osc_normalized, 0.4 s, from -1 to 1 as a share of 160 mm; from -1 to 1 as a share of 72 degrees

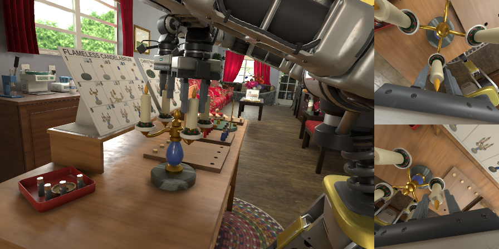R 505 -81 262, 0 0 -100, 81 -58 0, 38. L 365 48 249, 0 0 -100, -72 -70 -1, 38. Base. Camera 186 566 340, 34 -91 -24, -93 -36 7

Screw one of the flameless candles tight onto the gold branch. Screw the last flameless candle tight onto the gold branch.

[0.001, -0.002, -0.001, 0.000, -0.001, 0.664, 0.30, 0.001, 0.002, -0.002, 0.000, 0.000, 0.665, 0.31, 0.000, 0.000, 0.000]
